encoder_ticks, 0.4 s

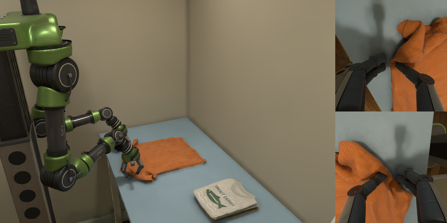R joints -44 -16 110 -30 -66 -129, 349 -33 819, 0 0 -100, -100 3 0, 20, tips 0 -19 145, 12 18 147, -12 19 147. L joints 15 -26 117 26 -58 137, 352 253 819, 1 0 -100, 94 -34 1, 19, tips 0 18 145, 12 -18 147, -12 -18 146. Torso joints 688. Base. Camera 111 -1264 1693, 31 87 -39, 94 -35 -3
1550,1861,3297,1705,1297,584,20,0,-19,145,12,18,147,-12,19,147,2223,1751,3375,2344,1383,3611,19,0,18,145,12,-18,147,-12,-18,146,688,0,0,2048

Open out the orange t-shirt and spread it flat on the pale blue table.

1548,1859,3298,1705,1295,586,28,0,-27,147,12,21,147,-12,21,147,2223,1752,3372,2343,1384,3612,29,0,28,147,12,-21,147,-12,-21,147,687,0,0,2048
